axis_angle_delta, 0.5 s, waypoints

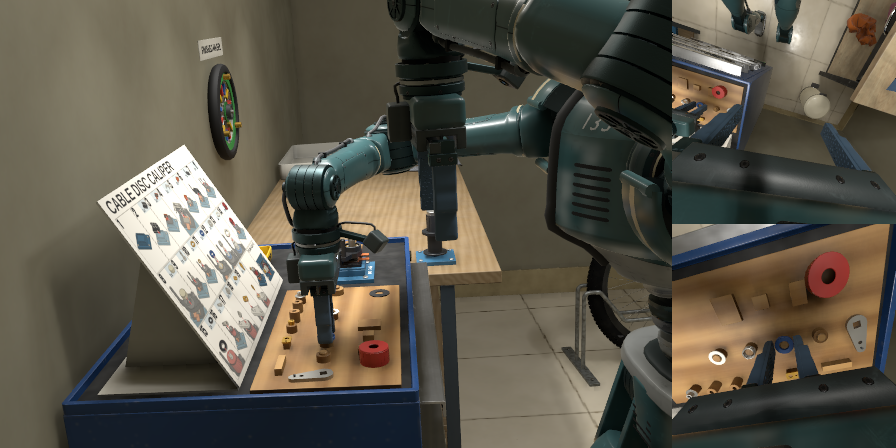R 460 -84 33, 0 0 -100, 7 100 0, 26. L 326 183 263, 0 0 -100, 0 100 0, 110. Base. Camera 419 953 466, 1 -97 -26, -100 1 -8

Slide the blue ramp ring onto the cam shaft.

right position: 0.0 -0.1 1.8; gripper: 0.0
left position: 0.0 0.0 0.0
